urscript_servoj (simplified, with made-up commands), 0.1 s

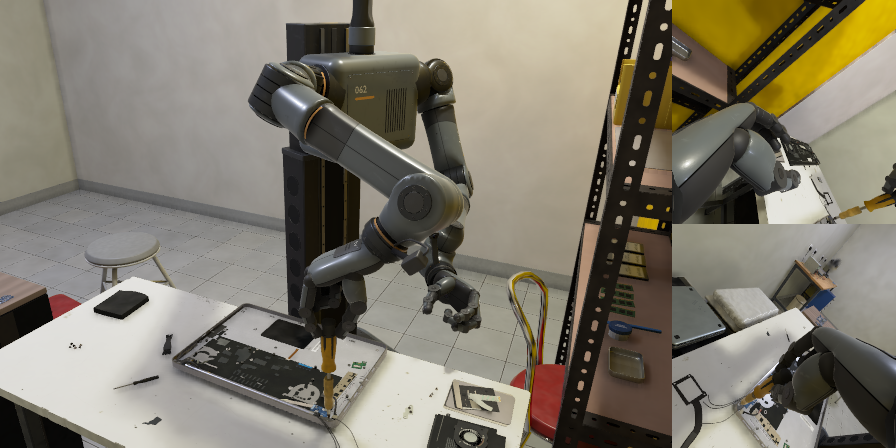R joints 84 62 -101 63 91 -106 151, 583 -499 176, -5 -5 -100, -73 -68 7, 6, tips 18 31 122, 25 62 124, 6 45 63, -14 43 56. L joints 23 4 -48 82 132 21 -20, 561 -226 82, 32 -95 -4, -94 -32 9, 40, tips 16 -18 123, 26 -75 124, 6 -75 124, -13 -40 67. Torso joints 606. Camera 1070 -866 582, -73 57 -38, 61 79 1
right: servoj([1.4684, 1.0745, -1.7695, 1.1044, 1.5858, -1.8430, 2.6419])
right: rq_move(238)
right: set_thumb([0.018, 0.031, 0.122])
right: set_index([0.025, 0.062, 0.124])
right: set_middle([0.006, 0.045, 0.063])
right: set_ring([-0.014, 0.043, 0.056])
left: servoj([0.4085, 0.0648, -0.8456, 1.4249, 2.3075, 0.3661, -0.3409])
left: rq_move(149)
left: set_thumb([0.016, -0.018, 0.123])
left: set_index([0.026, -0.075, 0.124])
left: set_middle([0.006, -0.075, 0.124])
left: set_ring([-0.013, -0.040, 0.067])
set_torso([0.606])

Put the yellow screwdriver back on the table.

right: servoj([1.5038, 1.2295, -1.8159, 1.4018, 1.4247, -1.7038, 2.4887])
right: rq_move(255)
right: set_thumb([0.021, 0.047, 0.118])
right: set_index([0.024, 0.048, 0.119])
left: servoj([0.4059, 0.0627, -0.8443, 1.4222, 2.3013, 0.3634, -0.3378])
left: rq_move(148)
left: set_middle([0.006, -0.074, 0.124])
left: set_ring([-0.013, -0.041, 0.066])
set_torso([0.607])
